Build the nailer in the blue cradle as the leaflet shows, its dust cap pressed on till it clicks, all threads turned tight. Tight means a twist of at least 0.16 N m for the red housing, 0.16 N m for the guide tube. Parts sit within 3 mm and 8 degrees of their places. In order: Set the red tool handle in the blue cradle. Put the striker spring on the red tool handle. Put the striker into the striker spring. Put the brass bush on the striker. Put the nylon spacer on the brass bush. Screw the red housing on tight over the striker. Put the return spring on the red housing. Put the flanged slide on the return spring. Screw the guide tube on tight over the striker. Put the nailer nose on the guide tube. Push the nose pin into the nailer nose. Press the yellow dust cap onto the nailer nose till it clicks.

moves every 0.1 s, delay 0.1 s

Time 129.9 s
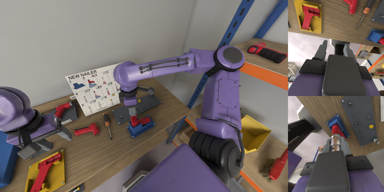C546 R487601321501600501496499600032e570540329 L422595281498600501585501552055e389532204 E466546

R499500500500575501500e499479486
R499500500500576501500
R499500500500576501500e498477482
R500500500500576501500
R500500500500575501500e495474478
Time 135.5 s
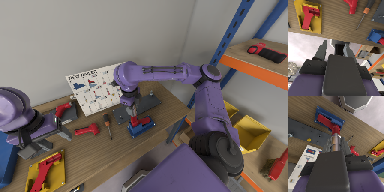C546 R487602321500600500455500411032e568561337 L422595281498600501585501552055e389532204 E466546

R500500500500574500500e504483495
R500500500500575500500
R500500499500575500500
R500500499500575500500
R500500499500576500500e503482493
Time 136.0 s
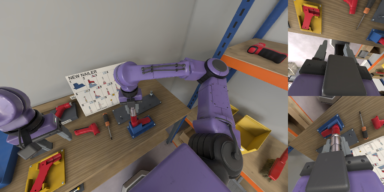C546 R487602321500600500400500496032e569554335 L422595281498600501585501552055e389532204 E466546

R500500499500576500500
R500500500499576501500
R499500500499575501500
R499500500500575500500e501480490
R499500499500575500500
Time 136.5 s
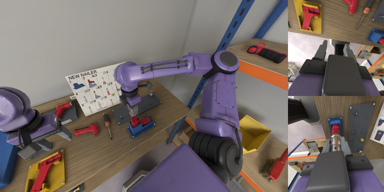C546 R487602321500600500453500588032e570545331 L422595281498600501586501552055e389532204 E466546

R499500500500576500500
R500500500500576500500e500478487
R500500500500576500500
R500500500500575500500e498477485
R500500500500575500500
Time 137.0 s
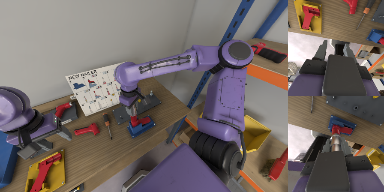C546 R487602321500600500558500581032e570535326 L422595281498600501586501552055e389532204 E466546

R500500500500575500500e495474480
R500500500500576500500
R500500499500576500500e492473475
R500500500500576500500
R500500500500575500500e487472470
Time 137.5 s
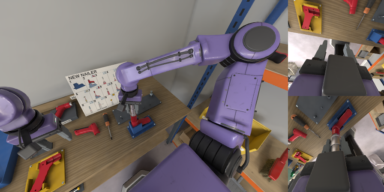C546 R487602321500600500599500483032e568524316 L422595281498600501585501552055e389532205 E466546

R500500500500571500500
R500500500500551500500e489481478
hold
hold
R500500500500501500500
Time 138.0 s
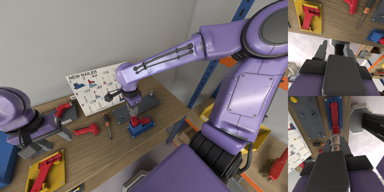C546 R487602321500600500558500419032e563514306 L423595281498600501585501552055e389532205 E466546

hold
R500500500500500500510
R500500500500500500507
hold
hold
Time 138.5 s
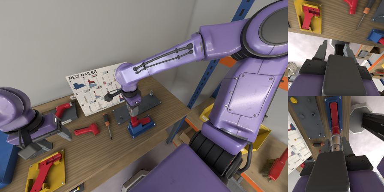C546 R487602321500600500558500419039e563514306 L422595281498600501586501552055e389532205 E466546

R500500500500496500500
R500500500500475500500
R500500500500451500500e511520524
R500500500500433500500
R501500501500426500500e514531533
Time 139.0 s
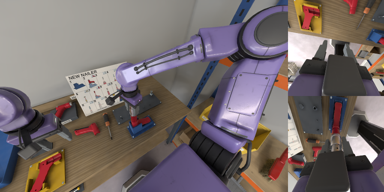C546 R487602321500600500582500443039e564516309 L423595281498600501585501552055e389532205 E466546

R501500501500425500500
R500500500500425500500e509531528
R500500500500425500500
R500500500500425500500e505530522
R500500500500425500500
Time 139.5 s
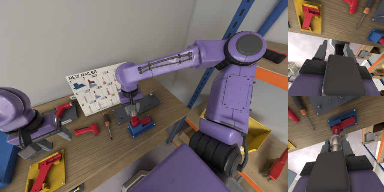C546 R487602321500600500588500547039e569529321 L422595281498600501586501552055e389532205 E466546

R500500500500425500500e503527518
R500500500500425500500
R500500500500424500500e501525515
R500500500500424500500
R500500500500424500500
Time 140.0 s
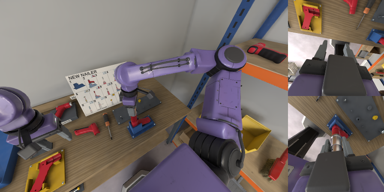C546 R487602321500600500496500600039e570540328 L422595281498600501586501552055e389532204 E466546

R500500500500425500500e499522511
R500500499500425500500
R500501499500425500500
R500501500500425500500e498519508
R500500500500425500500
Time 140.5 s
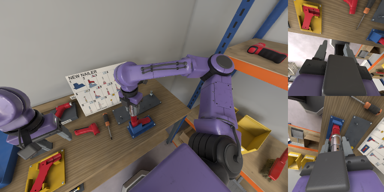C546 R487602321500600500409500541039e570549333 L422595281498600501585501552055e389532204 E466546

R500500500500425500500e498522508
R500500500500424500500
R500500500500428500500
R500500500500449500500
hold
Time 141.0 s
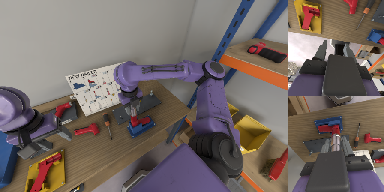C546 R487602321500600500421500438039e569557336 L422595281498600501586501552055e389532204 E466546

R500500499500492500500
hold
hold
R500500500500500500460
hold
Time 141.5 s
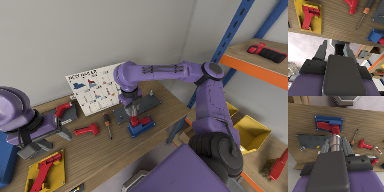C546 R487602321500600500431500428039e569558336 L422595281498600501585501552055e389532204 E466546

hold
hold
R500500500500504500500
R500500500500525500500e501496499
R500500500500549500500
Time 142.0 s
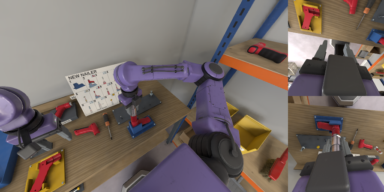C546 R487602321500600500429500429032e569558336 L422595281498600501586501552055e389532204 E466546

R500500500500567500500
R500500500500574500500e503482494
R500500500500575500500
R500500500500576500500
R500500500500576500500e501481492
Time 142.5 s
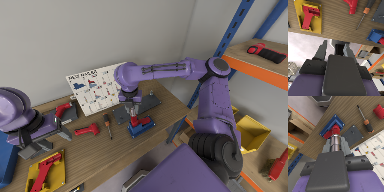C546 R487602321500600500402500519032e570553334 L422595281498600501585501552055e389532205 E466546

R499500500500576500500
R499500500500575500500
R500500500500575500500e500480490
R500500500500575500500
R500500500500576500500e500480489
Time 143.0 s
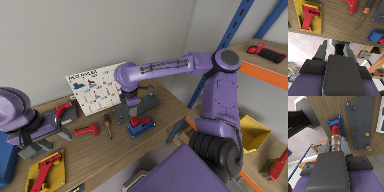C546 R487602321500600500473500596032e570543330 L422595281498600501585501552055e389532205 E466546

R500500500500576500500
R500500500500576500500e498477486
R500500500500575500500
R500500500500575500500e496475482
R500500500500575500500
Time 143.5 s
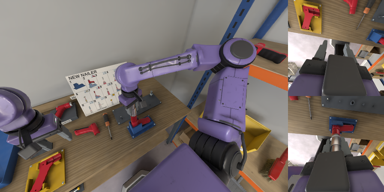C546 R487602321500600500575500566032e570534325 L422595281498600501585501552055e389532205 E466546

R500500499500576500500e493473478
R500500500500576500500
R500500500500576500500e489472473
R500500500500575500500
R500500500500571500500e486474469
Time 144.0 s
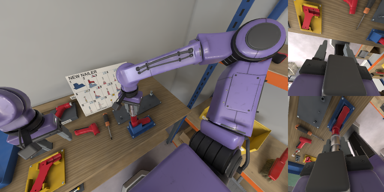C546 R487602321500600500592500462032e567522315 L422595281498600501585501552055e389532205 E466546

R500500500500551500500
hold
hold
R500500500500501500500
hold
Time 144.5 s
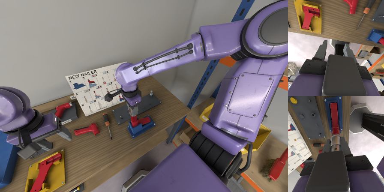C546 R487602321500600500558500419032e563514306 L422595281498600501586501552055e389532204 E466546

R500500500500500500510
R500500500500500500507
hold
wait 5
R500500500500496500500
R500500499500475500500e506510513
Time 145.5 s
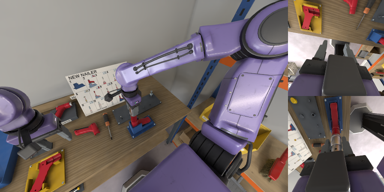C546 R487602321500600500558500419039e563514306 L422595281498600501585501552055e389532204 E466546

R500500499500451500500
R500500500500433500500e514528532
R500500501500426500500
R500500501500425500500e511532531
R500500500500425500500
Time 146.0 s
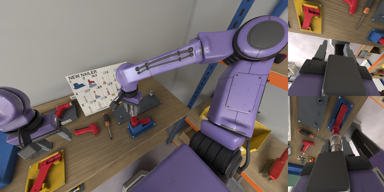C546 R487602321500600500596500472039e567522315 L422595281498600501585501552055e389532204 E466546

R500500500500425500500e507530524
R500500500500425500500
R500500500500425500500e504528520
R500500500500425500500
R500500500500425500500e501526516
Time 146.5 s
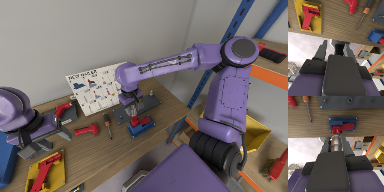C546 R487602321500600500568500574039e570534325 L422595281498600501586501552055e389532204 E466546

R500500500500425500500
R500500500500425500500
R500500500500424500500e499523512
R500500500500424500500
R500500500500424500500
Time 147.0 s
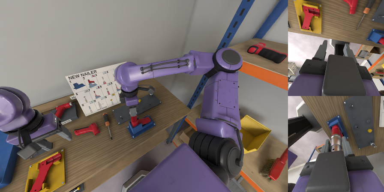C546 R487602321500600500464500593039e571544330 L422595281498600501586501552055e389532204 E466546

R500500500500425500500e498520509
R500500499500425500500
R500500499500425500500
R500501500500425500500e497519507
R500500500500425500500
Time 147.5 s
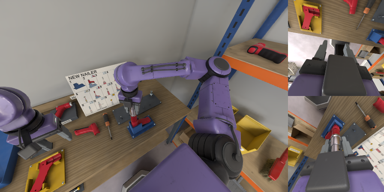C546 R487602321500600500400500509039e570553334 L422595281498600501586501552055e389532204 E466546

R500500500500429500500e497521507
R500500500500449501500
R500500500500473501500
hold
hold
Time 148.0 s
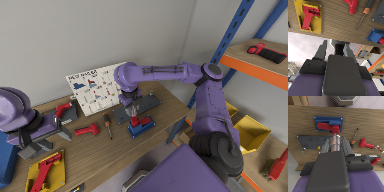C546 R487602321500600500430500429039e569560337 L422595281498600501585501552055e389532204 E466546

hold
R500500499500500499461
hold
hold
R500500500500500500500
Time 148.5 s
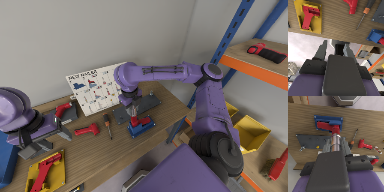C546 R487602321500600500431500428032e568560337 L422595281498600501585501552055e389532204 E466546

R500500500500504500500
R500500500500525500500
R500500500500549500500
R500500500500567500500e503483494
R500500499500574500500
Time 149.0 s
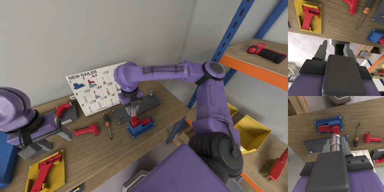C546 R487602321500600500416500446032e569558336 L422595281498600501585501552055e389532204 E466546

R500500499500575500500
R500500499500576500500e502481493
R500500499500575500500
R500500500499575500500
R499501500499575500500e501480491
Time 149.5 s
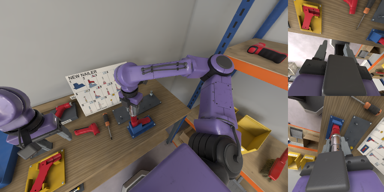C546 R487602321500600501413500550032e570549333 L422595281498600501586501552055e389532204 E466546

R499501500499576500500
R499500499500576500500e499481490
R500500499500576500500
R500500500500575500500e499480488
R500500500500575500500
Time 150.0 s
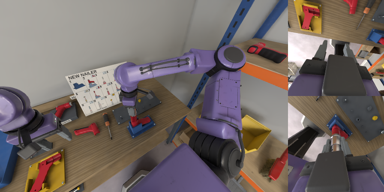C546 R487602321500600500518500598032e570540329 L422595281498600501585501552055e389532204 E466546

R500500500500575500500e497476485
R499500500500576500500
R499500500500576500500e495474481
R499500500500576500500
R500500500500575500500e493473476
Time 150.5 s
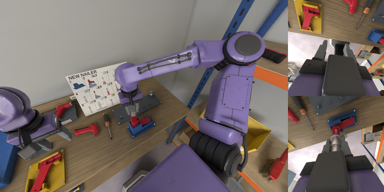C546 R487602321501600500596499528032e568529321 L422595281498600501585501552055e389532205 E466546

R500501500500575501500
R500501500500575501500e489472471
R500500500500572500500e487473470
R500500500500551500500
R500500500500527500500
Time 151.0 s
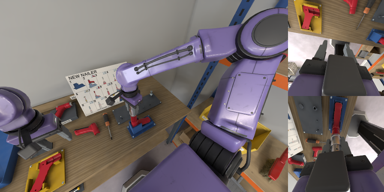C546 R487603321500600500569500428032e564517310 L422595281498600501585501552055e389532205 E466546

hold
hold
hold
R500500500500500500510
R500500500500500500507
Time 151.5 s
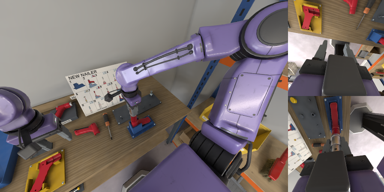C546 R487603321500600500558500419032e563515307 L422595281498600501586501552055e389532204 E466546

hold
hold
R500500500500496500500
R500500500500475500500e505510513
R500500500500451500500
R500500500500433500500e513527531
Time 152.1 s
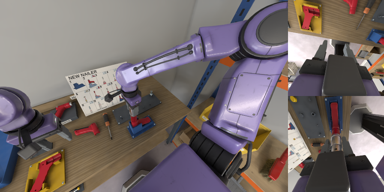C546 R487603321500600500563500423039e564516308 L422595281498600501585501552055e389532205 E466546

R500500500500426500500
R500500500500425500500e511532529
R500500500500425500500
R500500500500425500500e508531524
R500500500500425500500
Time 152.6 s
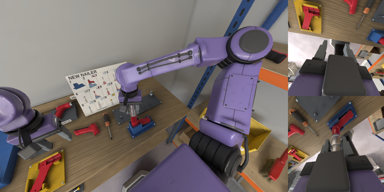C546 R487602321500600500599500516039e568527320 L422595281498600501586501552055e389532204 E466546

R500500500500425500500e504528520
R500500500500425500500
R500500500500424500500
R500500500500424500500e501524514
R500501500500425500500
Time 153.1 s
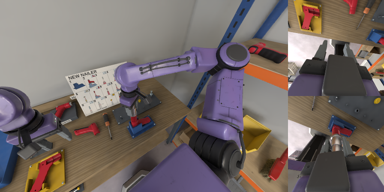C546 R487602321500600500540500592039e570538327 L422595281498600501586501552055e389532204 E466546

R500501500500425500500
R500500500500425500500e499521510
R500500500500424500500
R500500500500425500500
R500500500500425500500e498521509
